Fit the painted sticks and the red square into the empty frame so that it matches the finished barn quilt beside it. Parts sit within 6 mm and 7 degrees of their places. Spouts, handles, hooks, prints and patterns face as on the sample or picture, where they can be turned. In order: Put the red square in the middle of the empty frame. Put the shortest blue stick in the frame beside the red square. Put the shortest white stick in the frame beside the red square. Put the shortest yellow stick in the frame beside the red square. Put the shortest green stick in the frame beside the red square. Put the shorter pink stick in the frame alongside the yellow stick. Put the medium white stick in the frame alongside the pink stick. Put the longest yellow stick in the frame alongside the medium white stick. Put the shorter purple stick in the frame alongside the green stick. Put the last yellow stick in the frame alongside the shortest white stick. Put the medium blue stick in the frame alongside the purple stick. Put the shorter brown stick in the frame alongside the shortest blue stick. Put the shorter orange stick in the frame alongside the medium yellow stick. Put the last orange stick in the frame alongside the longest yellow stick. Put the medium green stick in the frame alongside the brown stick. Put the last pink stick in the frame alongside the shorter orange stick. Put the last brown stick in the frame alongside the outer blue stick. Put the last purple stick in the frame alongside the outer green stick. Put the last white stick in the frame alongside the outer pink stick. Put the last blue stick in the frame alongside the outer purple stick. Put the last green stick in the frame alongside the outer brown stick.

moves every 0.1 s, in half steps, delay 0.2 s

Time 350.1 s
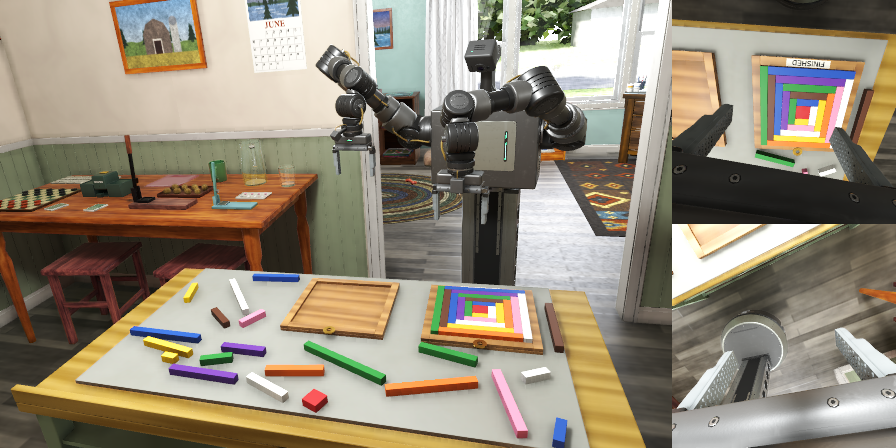C521 R507603626500600500410500543110e496519687 L572618544500600500590500457110e629542572

hold
R500494500 L500494500
R500482500e500482500 L500482500e500482500
R500464500e500464500 L500464500e500464500
R502450500e502452500 L502450500e500452500
R502446502e504452502 L502446500e500452504
R502448500e504454502 L502448500e500454502
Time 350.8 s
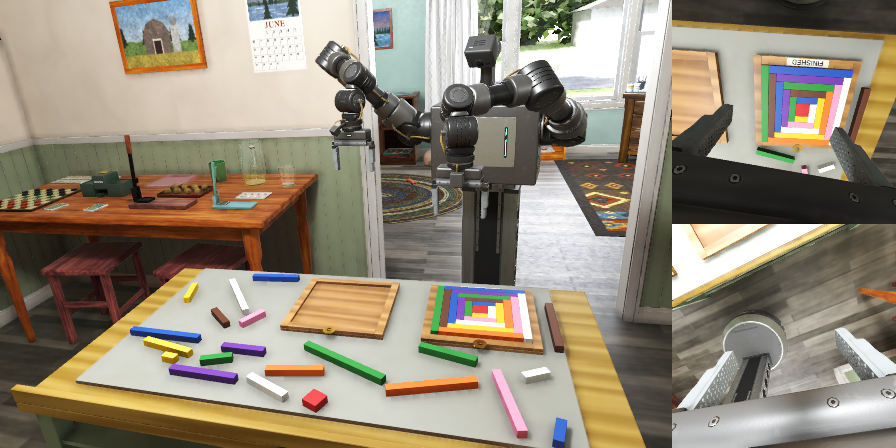C521 R507597626500600500410500543110e496513687 L572611544500600500590500457110e629536572

R500456500e500456500 L500456500e500456500
R500458500e498456498 L500458500e500456498
R500464500e496458498 L500464500e500458496
R500478500e494470497 L500478500e501470494
Re496488498
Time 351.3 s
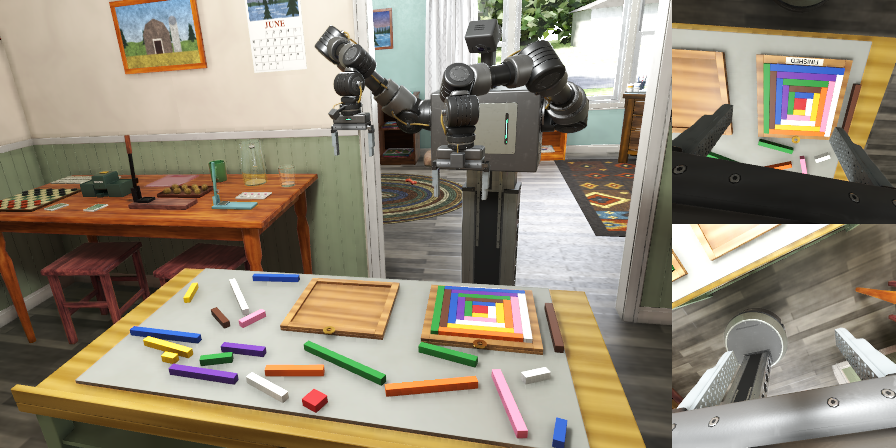C521 R507585626500600500410500543110e496501687 L572600544500600500590500457110e629525572

R500500500
hold
hold
hold
B500500499
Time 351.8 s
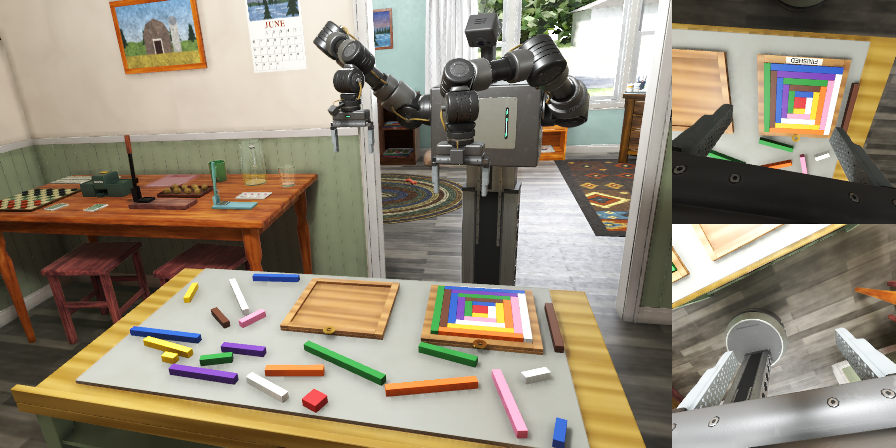C521 R507584626500600500410500543110e496499687 L572599544500600500590500457110e629523571

B502500492
B504500480
B507500466
R496500504 L496500502 B510500453
L496498504 B513499442
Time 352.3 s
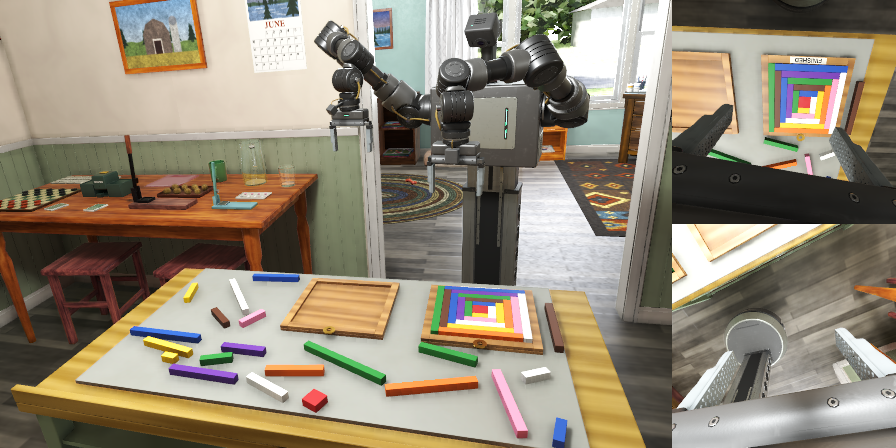C521 R504584631500600500412500547110e496499692 L565599545500600500588500453110e623523570

L496498504 B515499432
B516499426
R500500502 B517499423
L500500500 B517499421
B517499421
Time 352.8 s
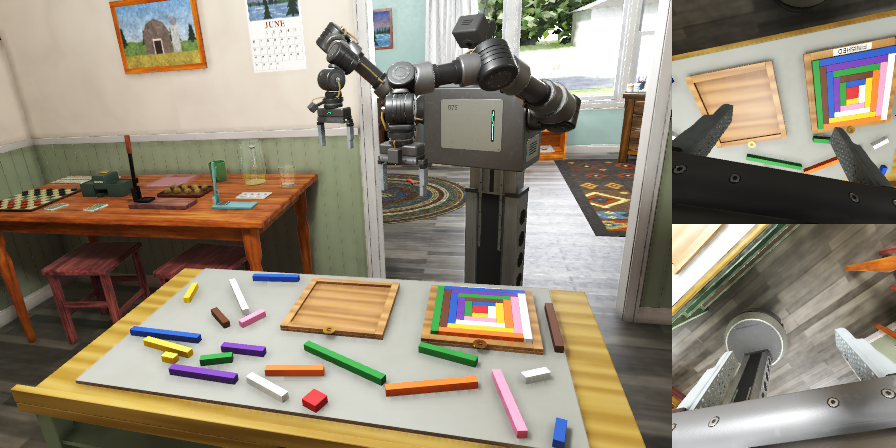C521 R491584656500600500426500567110e498499718 L529599559500600500574500433110e592523570

L500500502 B516499426
B515499430
B513499439
B511499449
L504498496 B509499461
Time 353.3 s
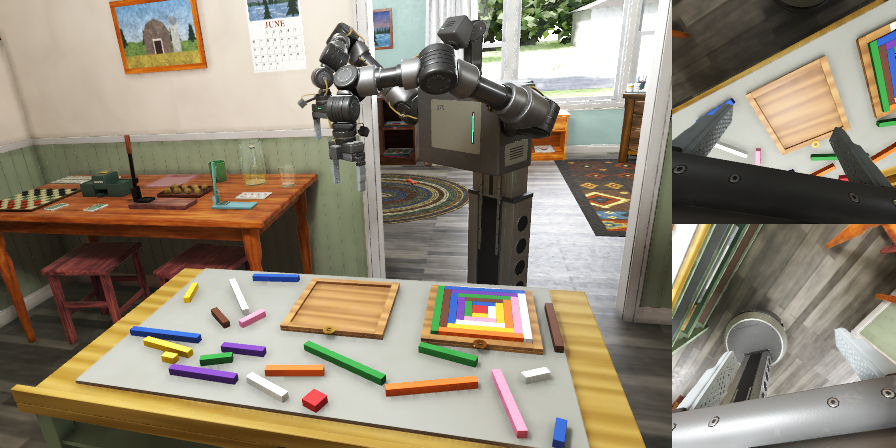C521 R485584687500600500446500584110e508500745 L496599583500600500554500416110e559523577

R502498496 B506500474
B503500488
R501498494 L503500494 B503500492
B508500487
R500500498 B516499474
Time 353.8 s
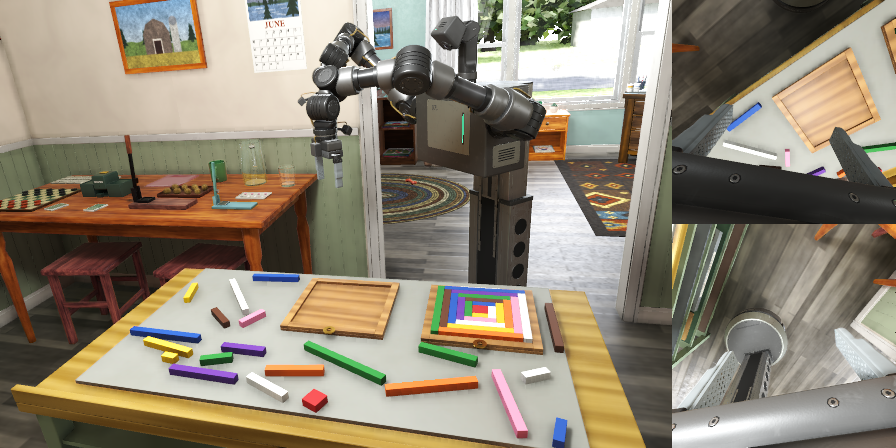C521 R484584697500600500453500588110e512499752 L487599592500600500547500411110e549523581

L496502504 B524499461
R493506505 B530499452
B536498443
R500500502 L498500502 B541497433
B545497427
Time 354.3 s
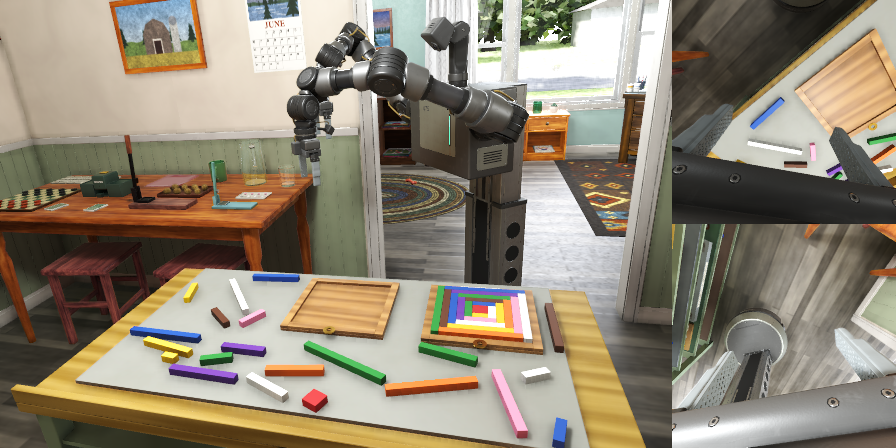C521 R478584711500600500467500594110e514500762 L466599606500600500533500406110e526523586

B548497424
B549496421
R500500502 B550496416
B549496419
B547496425
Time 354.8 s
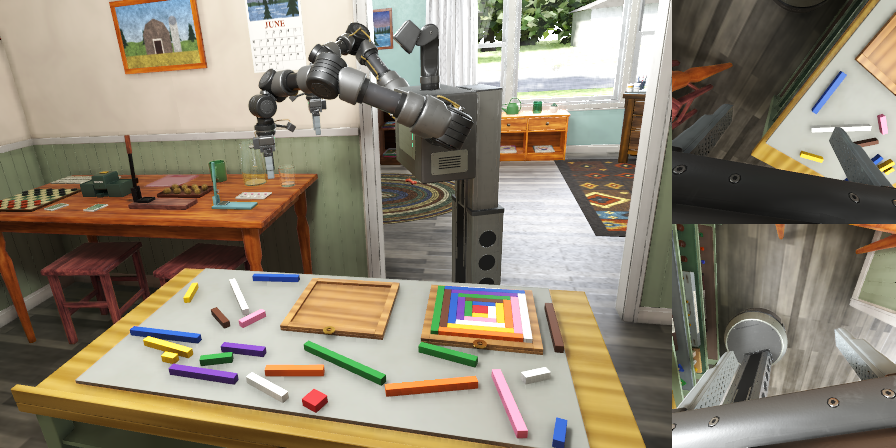C521 R473584739500600500495500600110e522499778 L431599643500600500505500400110e483523607

L504498500 B544497428
B540497435
B535497443
R500498498 L502498498 B529498452
B523498465
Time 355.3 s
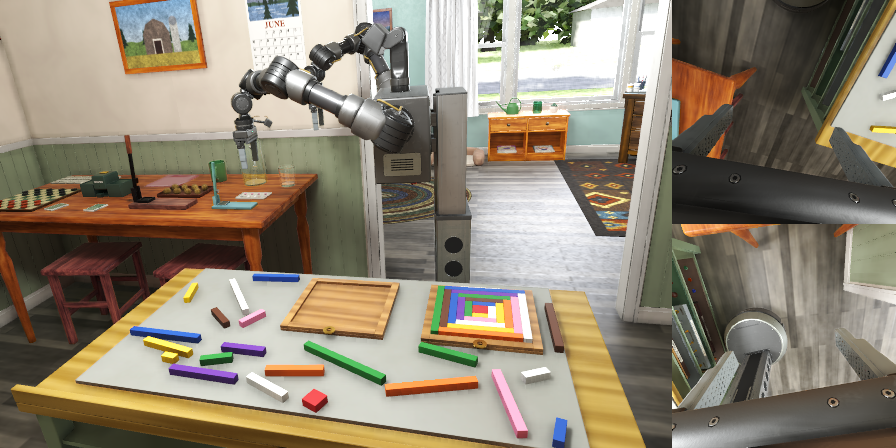C521 R475584766500600500520500598110e532500791 L410599683500600500480500402110e451523635

R502498496 B516499475
R501498494 L501498494 B508499487
L501498492
hold
hold
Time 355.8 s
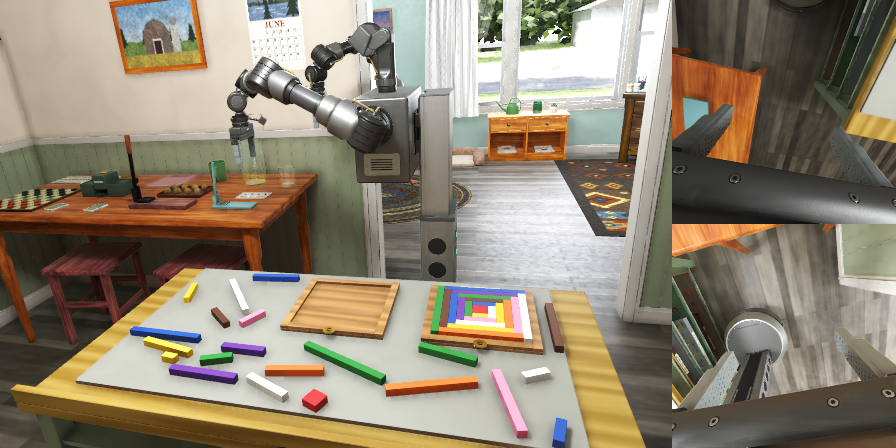C521 R475584773500600500527500596110e534499794 L405599695500600500473500404110e443523644

hold
hold
hold
hold
hold
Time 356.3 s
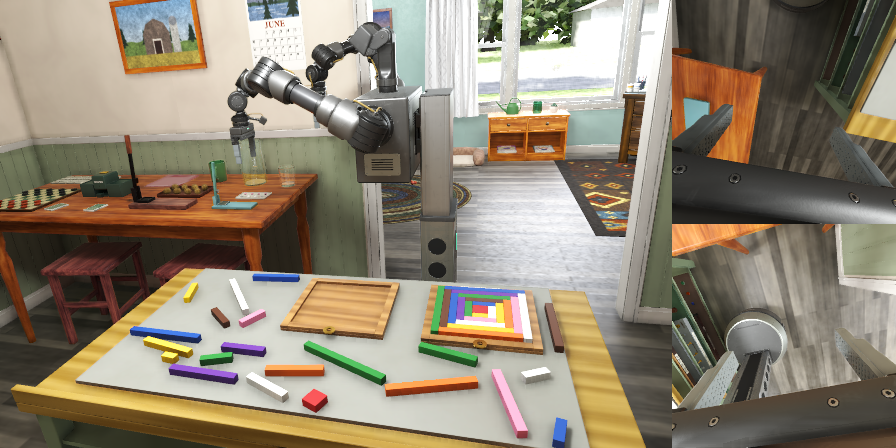C521 R476584773500600500527500596110e535499794 L406599696500600500472500404110e443523644

B500500500
L500502500500502498500
L498506498502504496500
L495514491507508493500
L494520485511512487500
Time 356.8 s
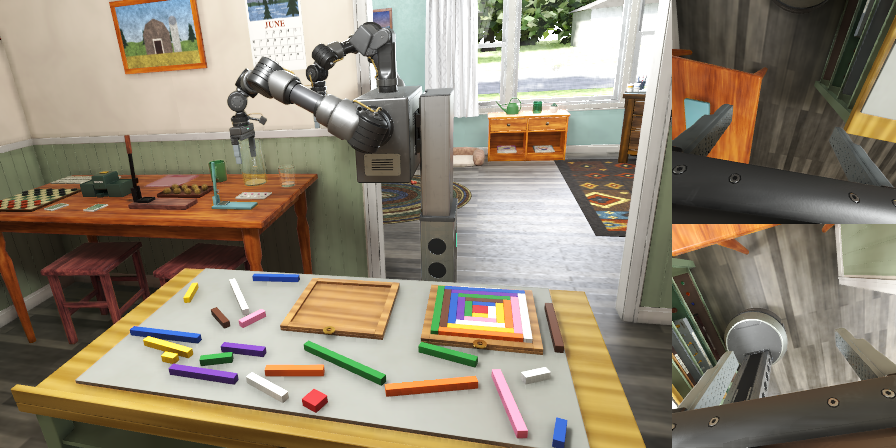C521 R476584773500600500527500596110e535499794 L406599696501600501471501404110e442524644

L490526479514516483500
L489530475518518480500e463536456
L485536470523522478500e458546445
L484542466529524479500e455552433
L483550456532526479500e455560420
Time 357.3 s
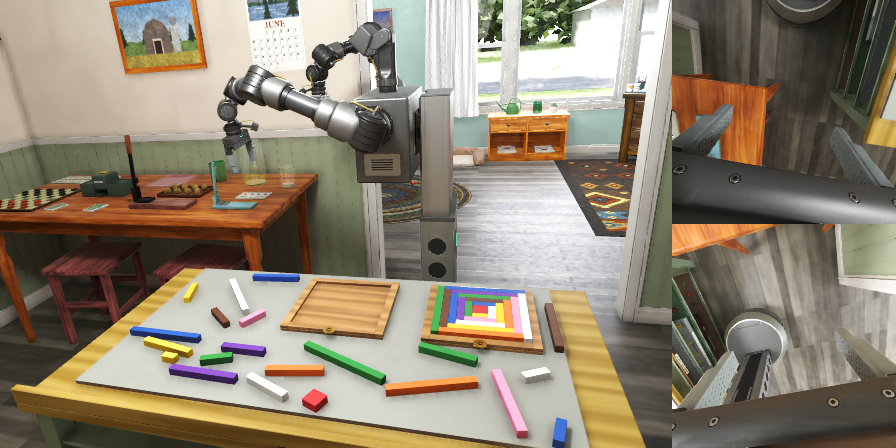C521 R476584773500600500527500596110e535499794 L403606690517598513459519411110e434531634

L480554445538526480500e457566413
L479556437544528483500e463572403
L476560425550526485500e468582392
L478564413553524492500e477590383
L477568399557520498500e490592374
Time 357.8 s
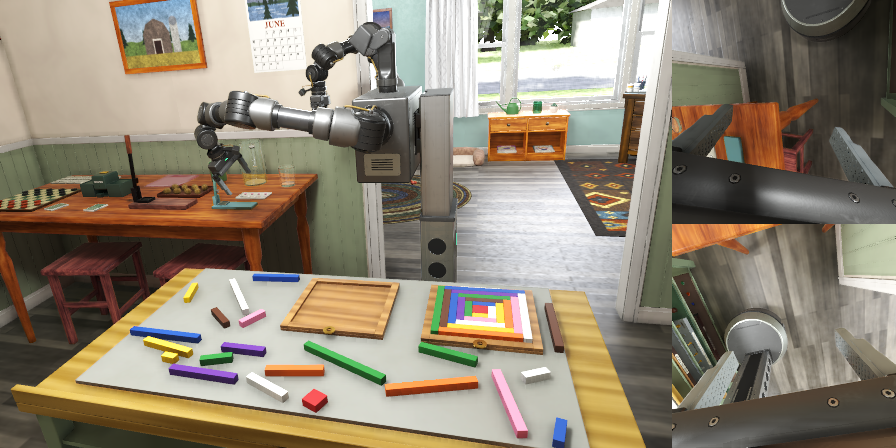C521 R476584773500600500527500596110e535499794 L398620676538584539446554436110e424548611

L479568385558516506500e503594367
L481572367559512513500e517590363
L486572352558508523500e532588359
L494570338555504530500e548580360
L504566323548500538500e564570362
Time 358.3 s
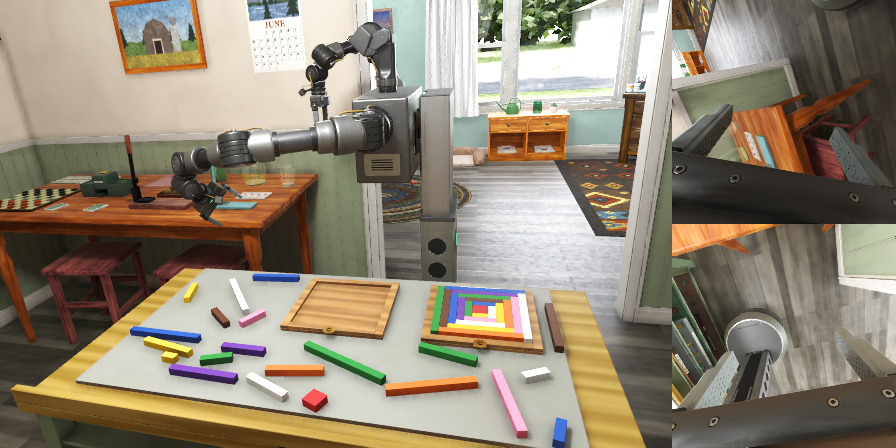C521 R476584773500600500527500596110e535499794 L393638646540559570434572477110e426571577

L515560311543496545500e578558360
L526552306536494552500e589544367
L539542295528492557500e599530374
L549528292517492562500e604514383
L557518293507492561500
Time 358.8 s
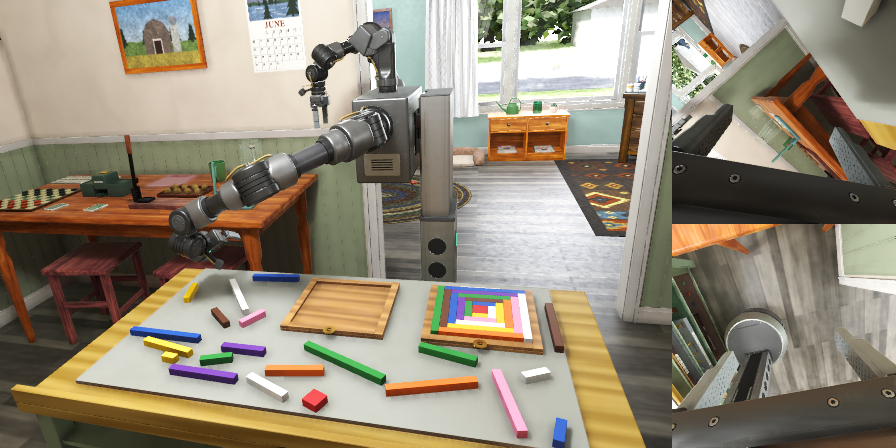C521 R476584773500600500527500596110e535499794 L398653597517542589410543496110e446585543

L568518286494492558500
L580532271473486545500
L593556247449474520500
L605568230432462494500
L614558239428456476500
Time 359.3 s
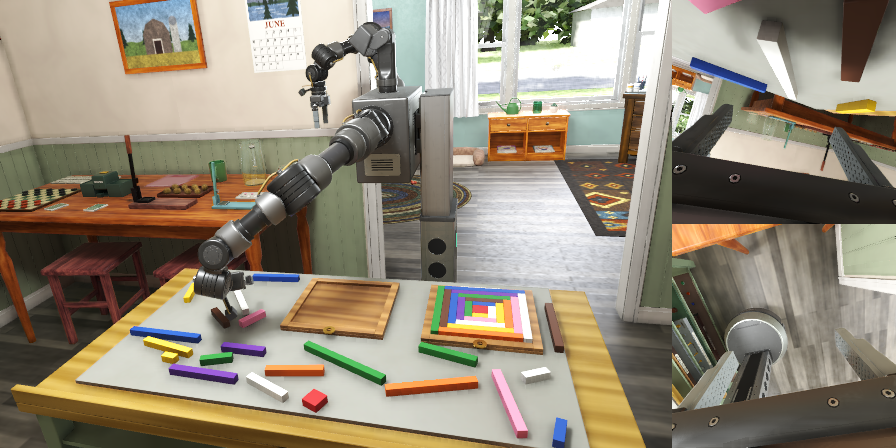C521 R476584773500600500527500596110e535499794 L417661539487557581401501483110e474580520

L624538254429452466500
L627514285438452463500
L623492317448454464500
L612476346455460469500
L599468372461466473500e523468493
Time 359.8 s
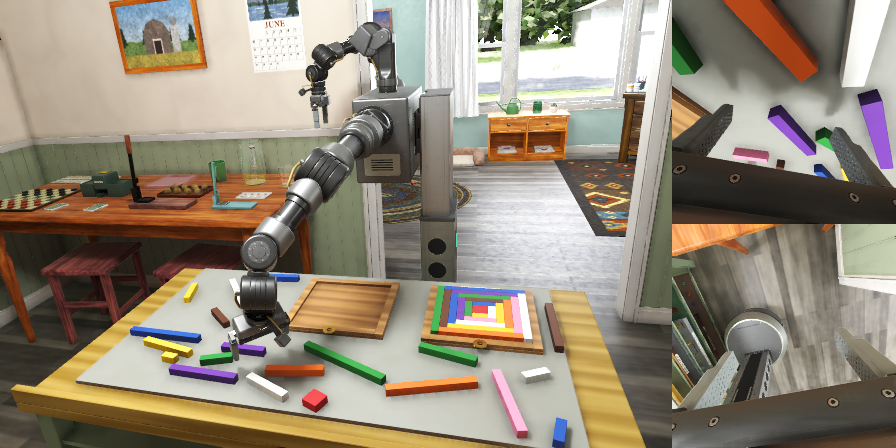C521 R476584773500600500527500596110e535499794 L447667481485594532417506445110e488570513

L582466396466470478500e517472492
L568466417472476483500e514474498
L549472441479482488500e508486499
L533482461485488490500e502492498
L514492481e500494502
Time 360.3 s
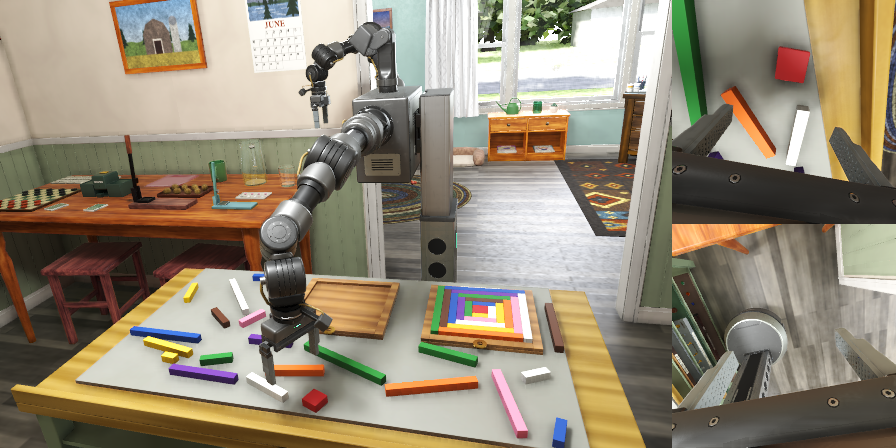C521 R476584773500600500527500596110e535499794 L468659455498600503433501426110e492564511

Le498496498
L502500500
hold
hold
L490530503500498500500
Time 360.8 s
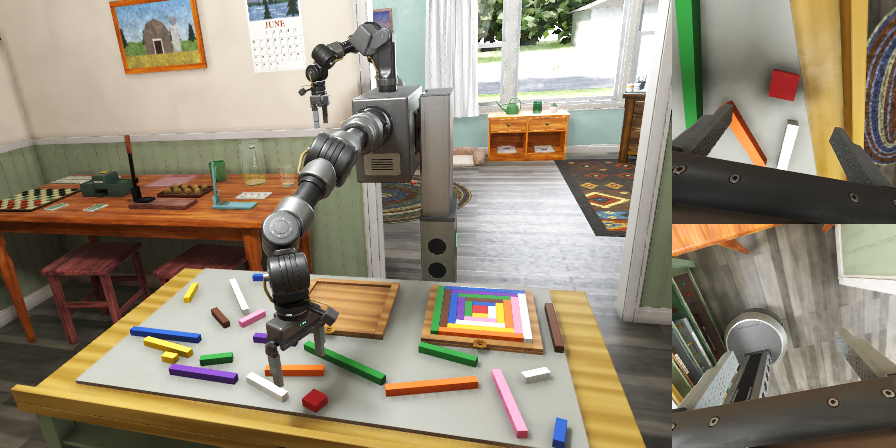C521 R476584773500600500527500596110e535499794 L469657453500600500435500424110e492563512

L477558504500498500460
L471560505500498500460
L476536499500498500460
L486514498500498500460
L496504502500498500471
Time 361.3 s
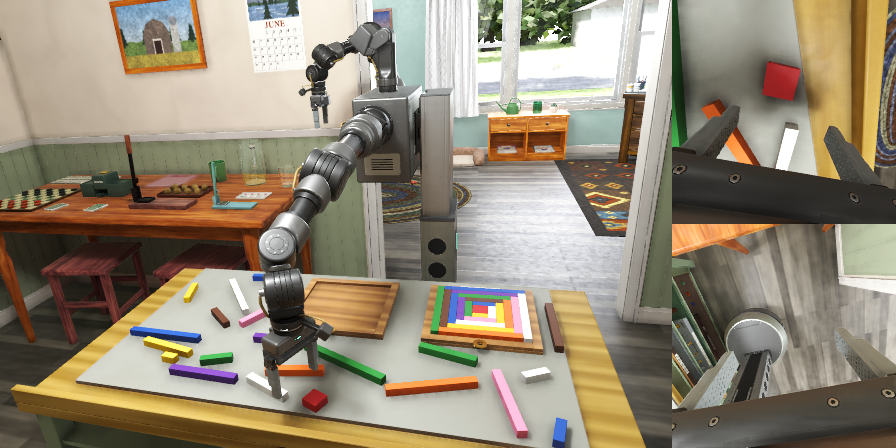C521 R476584773500600500527500596110e535499794 L465667453500600500436500423082e487574514

hold
hold
hold
hold
hold
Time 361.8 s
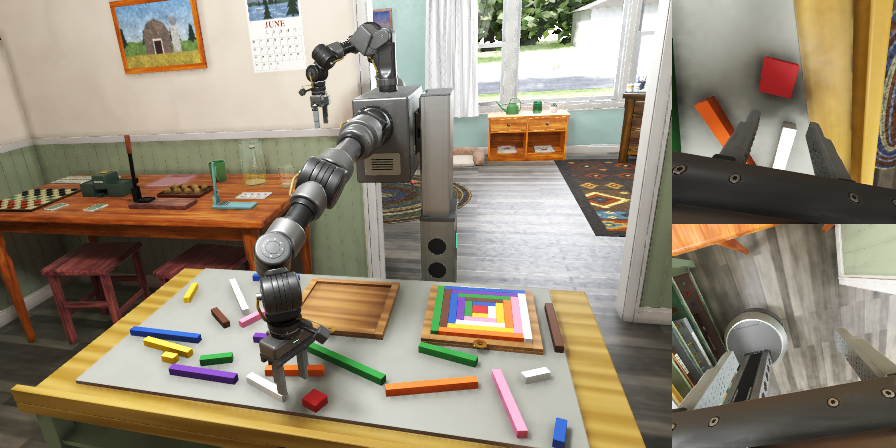C521 R476584773500600500527500596110e535499794 L464668453500600500437500423053e486577514

hold
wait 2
B496500500
B484500501
B472500502
B469500501
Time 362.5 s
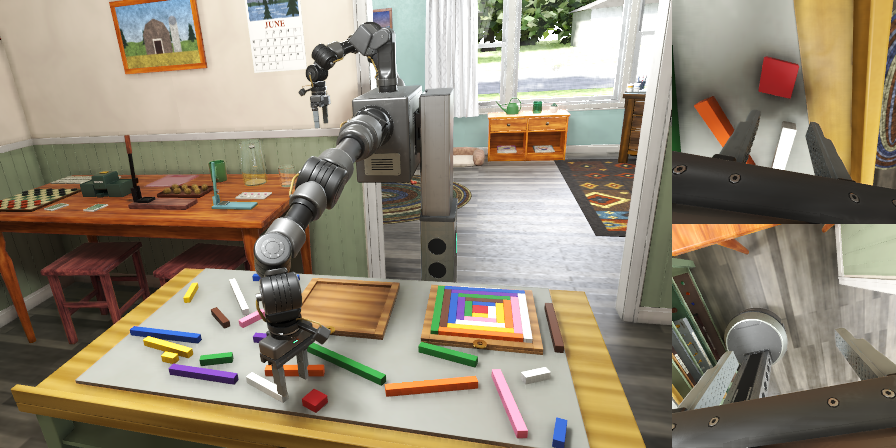C521 R477584773500600500527500596110e537499794 L465668453500600500437500423053e488577513

B478500499
hold
hold
hold
hold
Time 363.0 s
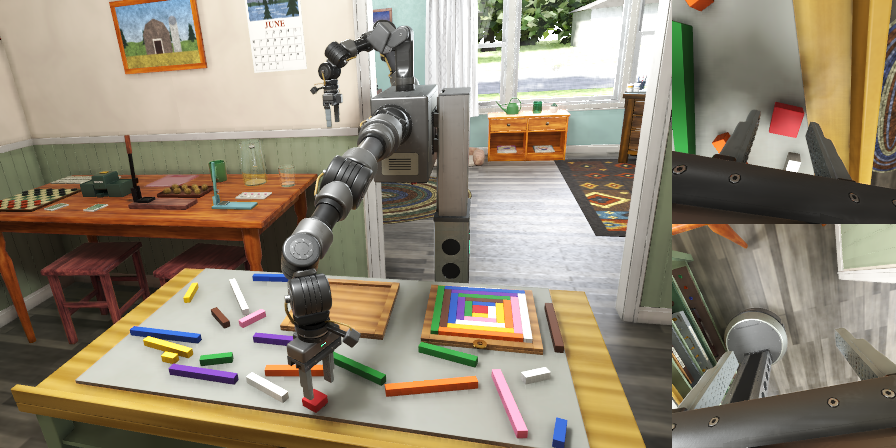C521 R489583769499600500527500596110e546499791 L477667449499600501437500422053e497576511

hold
hold
hold
hold
hold
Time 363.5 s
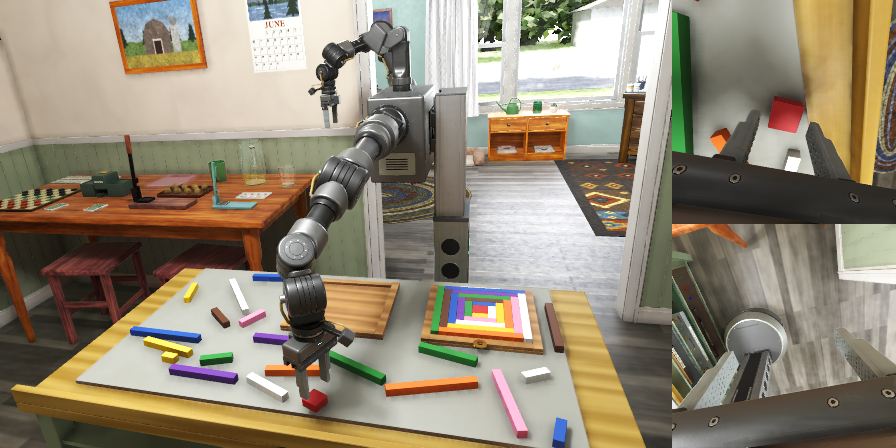C521 R488584770500600500527500596110e545499791 L477668449500600500437500422053e497576511

hold
L502508498
L502520498
L498528500
L498528500
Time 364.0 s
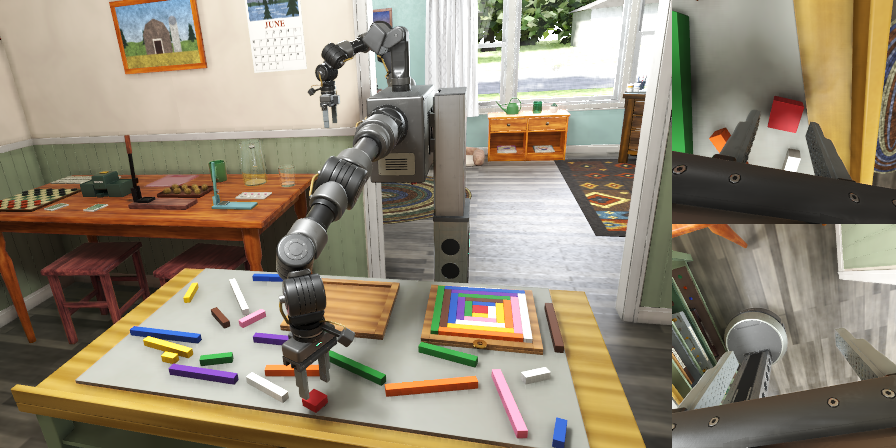C521 R487584770500600500527500596110e545499791 L476669449500600500437500422053e497578511

L500526500
L502520500
L502510500
hold
hold
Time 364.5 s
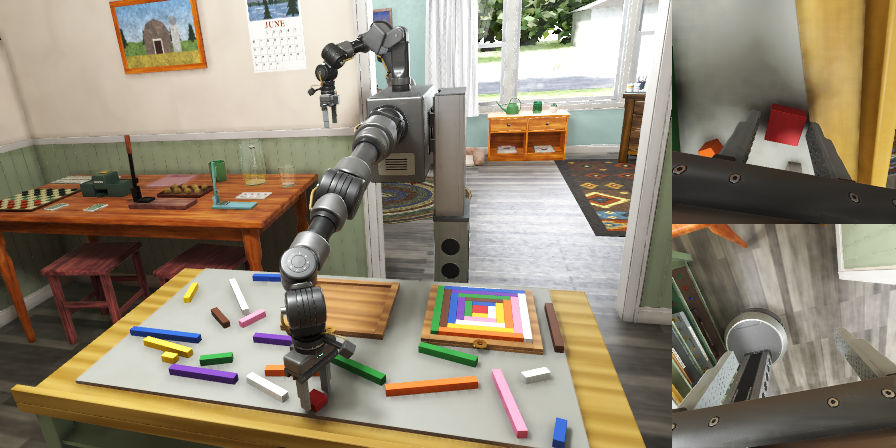C521 R487584770500600500527500596110e545499791 L476675450500600500437500422053e496584513

hold
L500500500
hold
L500504500
L500506500
L500510500
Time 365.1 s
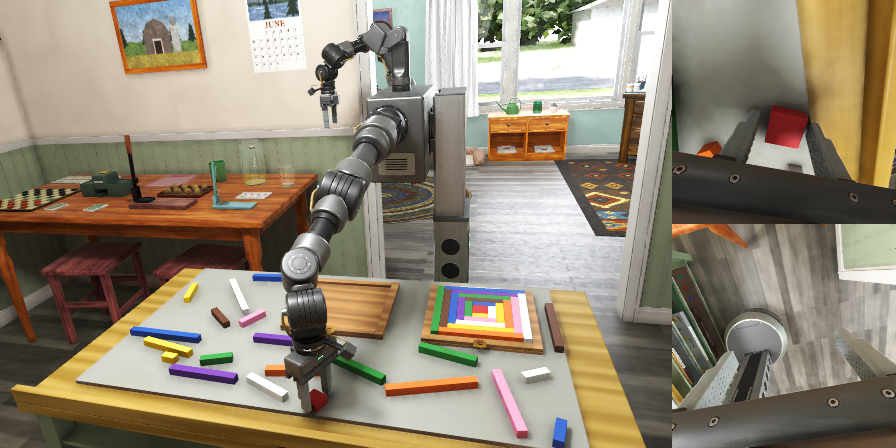C521 R487584770500600500527500596110e545499791 L476675449500600500437500422053e496585513

L500510500
L500510500
L500508500
L500510500
L500512502500502500500
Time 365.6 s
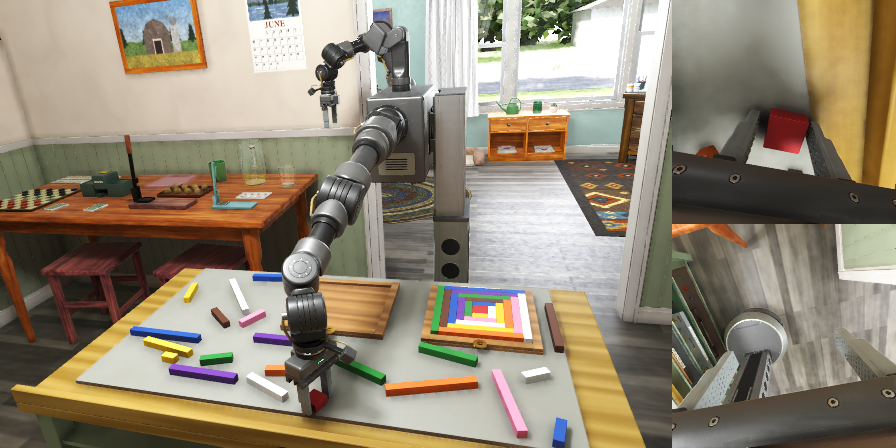C521 R487584770500600500527500596110e545499791 L476678449500600500437500422053e496588514

L500500500500500500500
hold
hold
hold
L500500502
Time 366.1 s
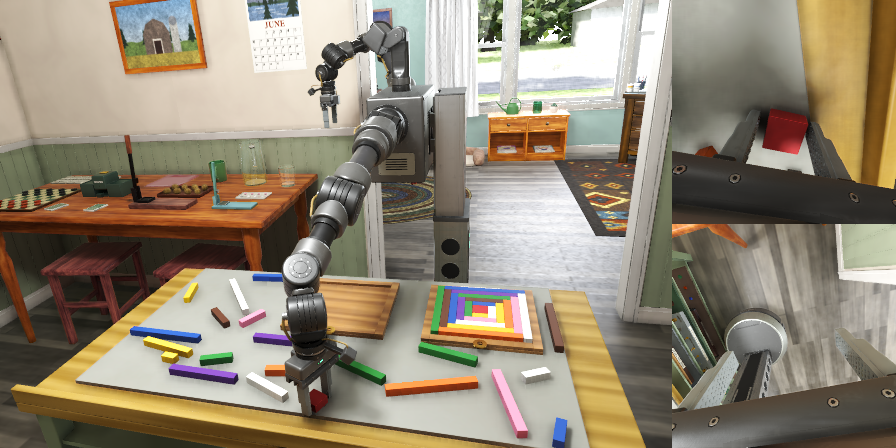C521 R487584770500600500527500596110e545499791 L476678449500600500437500422053e496588514

hold
L500500502500502500481
L498498502
L498496502
hold
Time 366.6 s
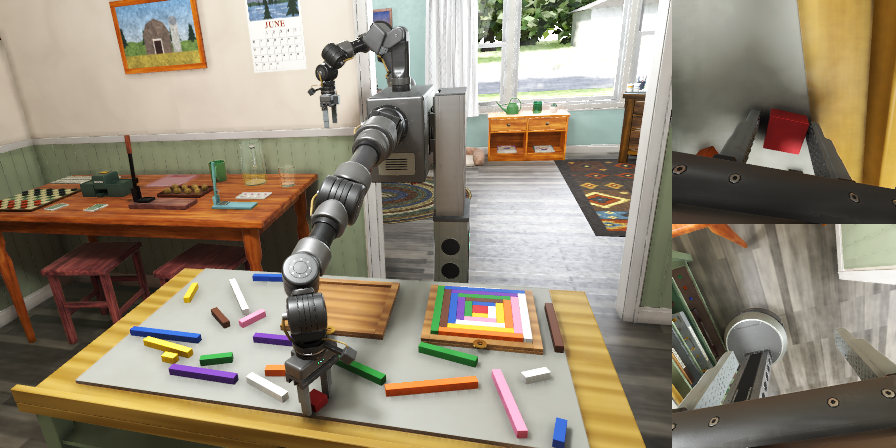C521 R487584770500600500527500596110e545499791 L476678450500600500436500423045e496587514

L500492500
L500478500
L502462502500502500494
L505462513500504500500
L507470529500510500500
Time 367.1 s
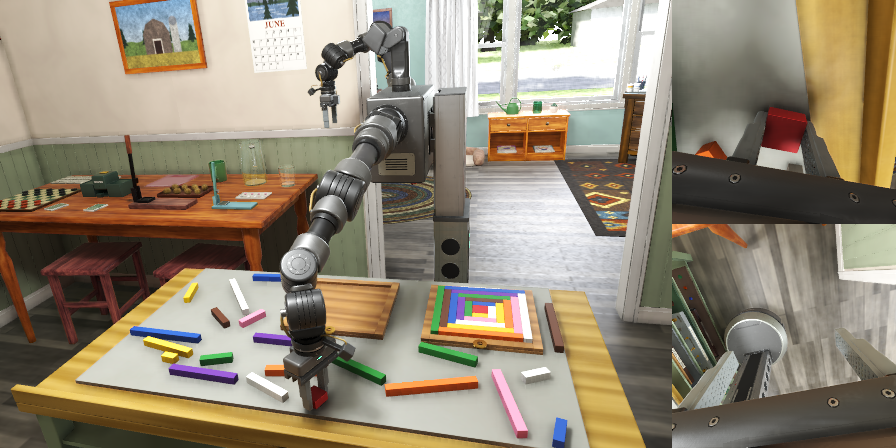C521 R487584770500600500527500596110e545499791 L476674450500600500436500423038e496581512

L508482553500518500500
L512492576502526500500
L517500601502534500500e539416492
L519500615502540500500
L522500623502542500500
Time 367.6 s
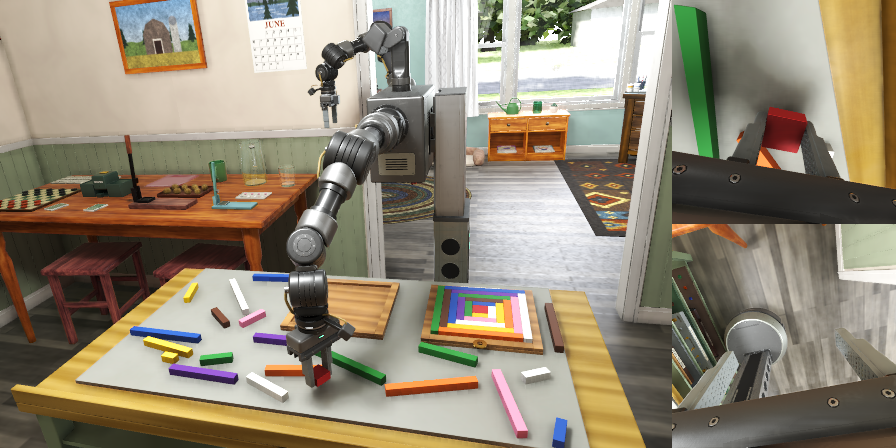C521 R487584770500600500527500596110e545499791 L478670464500600499423500436038e505558508

L524500623502542498500
L521498621502540498500
L521496621502540500500
L521492621502540500500
L523492621502542500500
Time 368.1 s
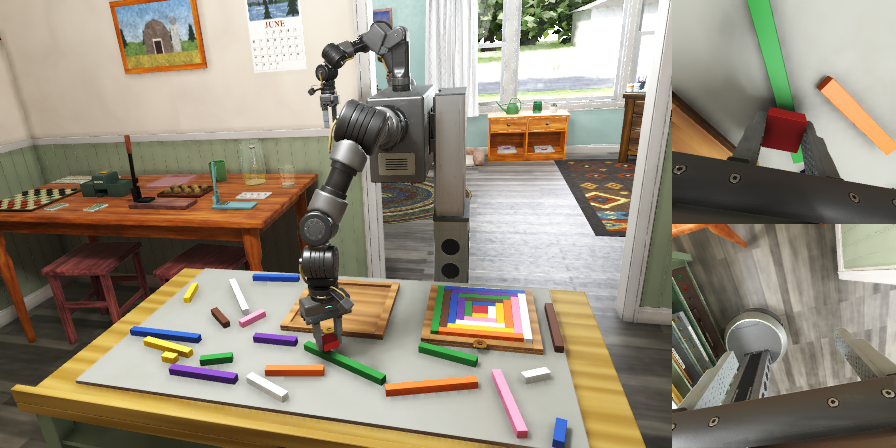C521 R487584770500600500527500596110e545499791 L483669495500600499406500467038e511544509

L521494619502542498500
L521498619502542498500
L521500619500540500500
L521502617500540500500
L518500605502536500500
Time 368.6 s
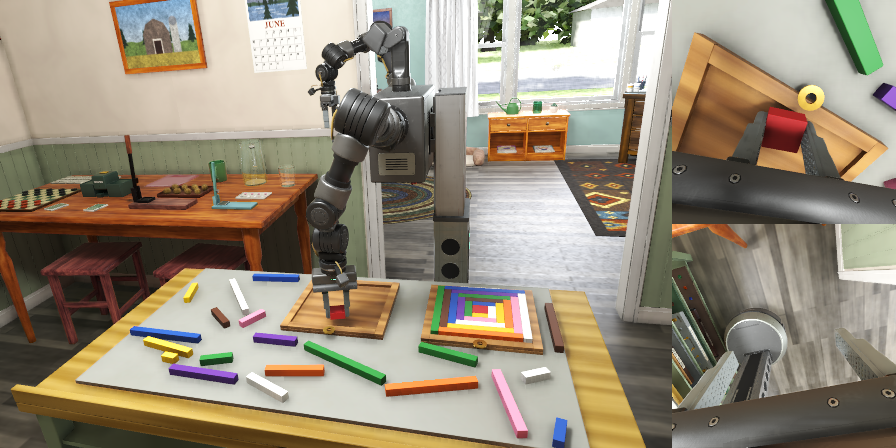C521 R487584770500600500527500596110e545499791 L489668525500600500400500503038e510541510

L514500586502530500500
L511506562500520500500
L508512539500514500500
L504510521
hold
